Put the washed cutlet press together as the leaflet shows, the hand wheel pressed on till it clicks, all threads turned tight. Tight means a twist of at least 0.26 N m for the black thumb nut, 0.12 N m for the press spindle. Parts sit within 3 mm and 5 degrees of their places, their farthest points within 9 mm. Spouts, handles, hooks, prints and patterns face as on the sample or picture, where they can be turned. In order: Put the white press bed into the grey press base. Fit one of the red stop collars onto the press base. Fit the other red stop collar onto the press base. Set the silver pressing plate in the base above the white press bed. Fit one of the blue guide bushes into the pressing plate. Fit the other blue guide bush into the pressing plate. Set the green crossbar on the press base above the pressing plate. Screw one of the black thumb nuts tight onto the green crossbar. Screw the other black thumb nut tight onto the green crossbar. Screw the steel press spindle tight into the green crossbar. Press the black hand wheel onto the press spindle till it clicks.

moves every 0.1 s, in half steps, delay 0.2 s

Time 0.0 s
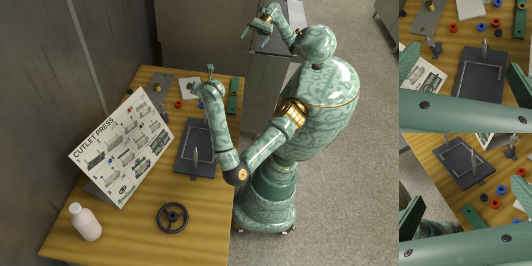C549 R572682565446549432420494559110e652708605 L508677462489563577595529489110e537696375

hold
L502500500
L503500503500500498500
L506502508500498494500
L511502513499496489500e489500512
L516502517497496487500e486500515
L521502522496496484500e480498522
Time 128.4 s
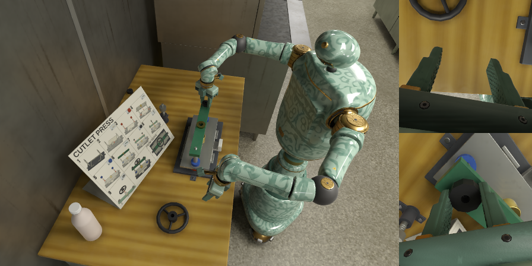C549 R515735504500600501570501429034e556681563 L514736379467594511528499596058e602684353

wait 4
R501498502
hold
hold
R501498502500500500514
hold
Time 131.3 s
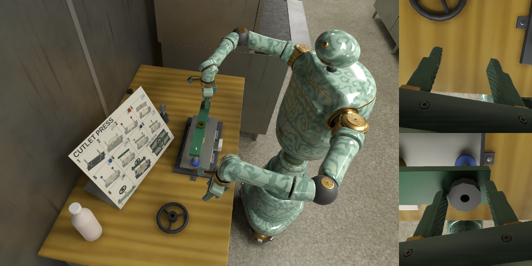C549 R515735504500600501486499599048e557671563 L514736379467594511528499596058e602684353

R502498500500396502500
R502500500500394502500
R500498500500396500500
R500498500500396500500
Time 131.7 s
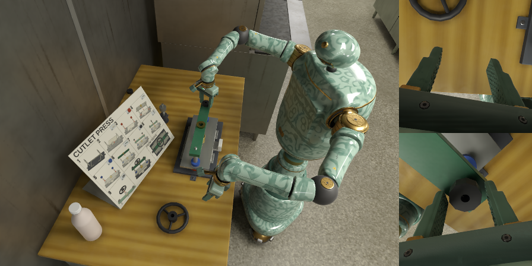C549 R515735504500600501420499560048e557669562 L514736379467594511528499596058e602684353

R500500500500394500500
R502500500500394500500
R502498500500394500500
R502498500500396500500
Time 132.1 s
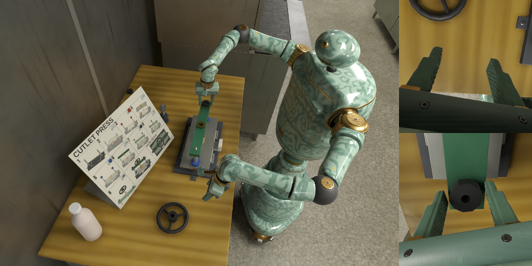C549 R515735504500600501401500487048e557667562 L514736379467594511528499596058e602684353

R500500500500396500500
R500500500500394500500
R502498500500400500500
R502498500500412500500
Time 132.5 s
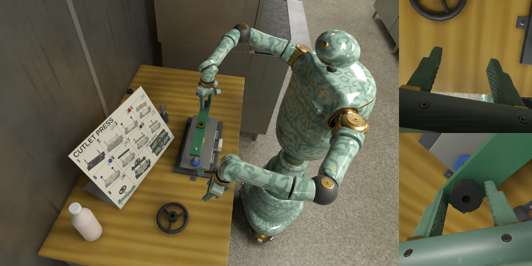C549 R515735504500600501439501421048e558666561 L514736379467594511528499596058e602684353

R502498500500436500500
R500500500500470500500
hold
hold
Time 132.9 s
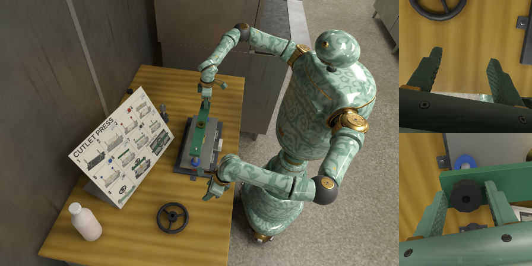C549 R515735504500600501498501400048e558664561 L514736379467594511528499596058e602684353

R502498500500500500460
R502498500500500500460
R502498500500500500460
R500498500500502500490
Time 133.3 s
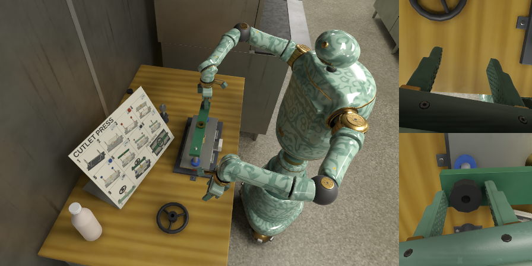C549 R515735504500600501502501400042e558664560 L514736379467594511528499596058e602684353

R500498500500518500490
R500498500500548500490
R502498500500576500500
R502498500500594500500
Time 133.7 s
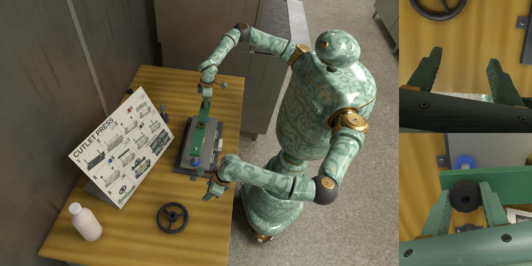C549 R515735504500600501500501400036e558664560 L514736379467594511528499596058e602684353

R501498502500604500500
R501498502500604500500
R501498502500606500500
R501498502500606500500
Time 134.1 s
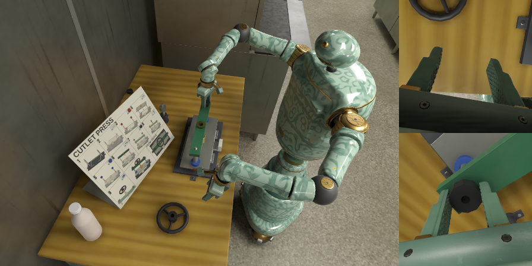C549 R515735504500600501445501416036e558666561 L514736379467594511528499596058e602684353

R501498502500598500500
R501498502500590500500
R501498502500564498500
R501498502500530498500
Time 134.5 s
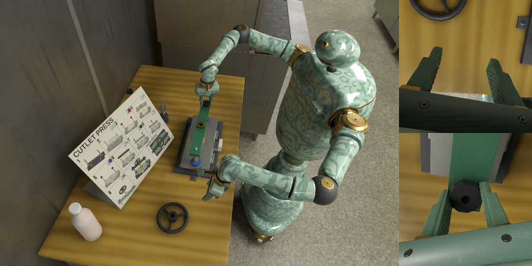C549 R515735504499600501401500487036e557667562 L514736379467594511528499596058e602684353

hold
hold
R501498502500532498500
R501498502500566498500
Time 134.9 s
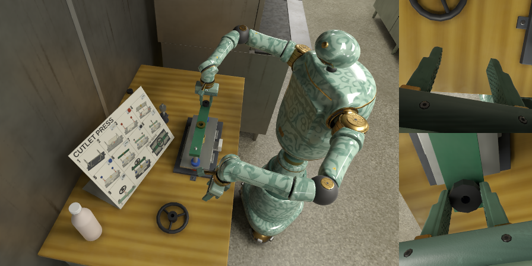C549 R515735504499600501401499516036e557668562 L514736379467594511528499596058e602684353

R501498502500588498500
R503498503500600498500
R503498503499604498500
R503498503499604498500
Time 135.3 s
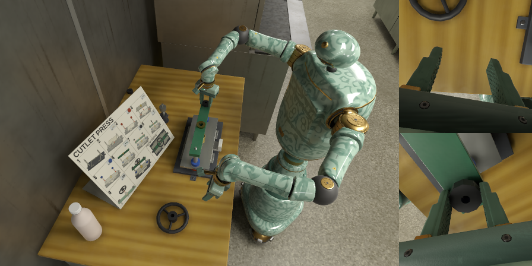C549 R515735504499600501411499546036e557669562 L514736379467594511528499596058e602684353

R504498501499604498500
R504498501499604498500
R504498501499594498500
R504498501498578500500
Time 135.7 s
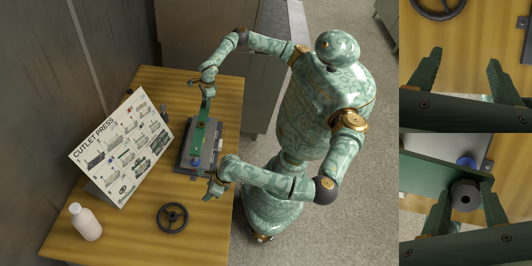C549 R515735504499600501477499597036e557671563 L514736379467594511528499596058e602684353

R504498501498548500500
hold
hold
hold
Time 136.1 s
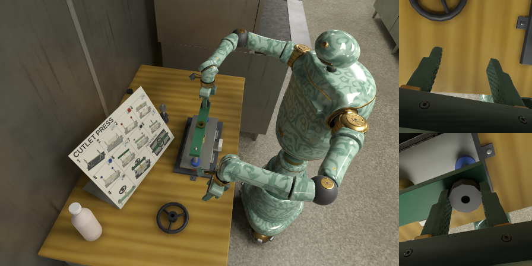C549 R515735504499600501532499595036e557673563 L514736379467594511528499596058e602684353

R502498500498532500500
R502498500498566500500
R502498500498588500500
R502498500498600500500
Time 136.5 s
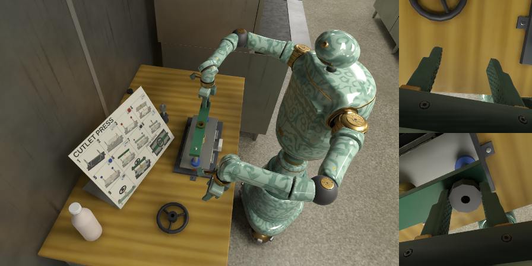C549 R515735504499600502541499591036e557673563 L514736379467594511528499596058e602684353

R502498500500604500500
R502500500500604500500
R502500500500606500500e500510502
R502500500500612500500
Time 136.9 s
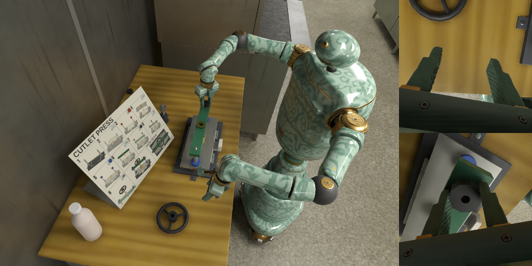C549 R515735504500600501586500551034e557676563 L514736379467594511528499596058e602684353

R502500500500614500500
R502500500498616500500
R501500502498608500490
R501500502500590500490
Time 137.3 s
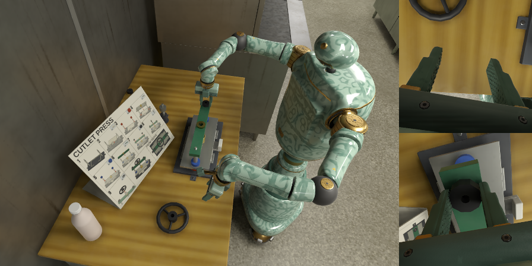C549 R515735504500600502596501473036e556678563 L514736379467594511528499596058e602684353

R502500500500558500490
R500500500500524500490
R500500500500506500490
R500500500500502500490
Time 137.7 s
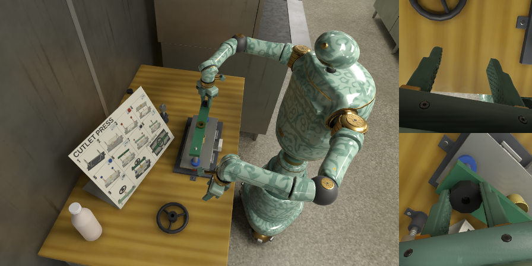C549 R515735504500600501564501423035e556681564 L514736379467594511528499596058e602684353

R500500500500500500490
hold
hold
R500500500500498500514
